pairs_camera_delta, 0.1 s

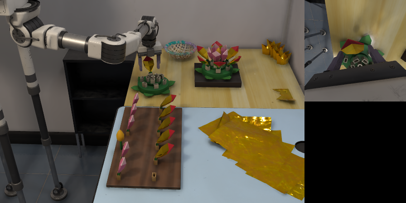R -13 -166 1893, 2 83 56, 97 -14 17, 74. Base. Camera 942, -3 -84 -54

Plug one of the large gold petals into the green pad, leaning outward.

position x=+0 y=-3 z=-2 rotation rx=-0.5 ry=-1.4 rz=-0.6 | base forward=+0 left=+0 turn_left=+0.0
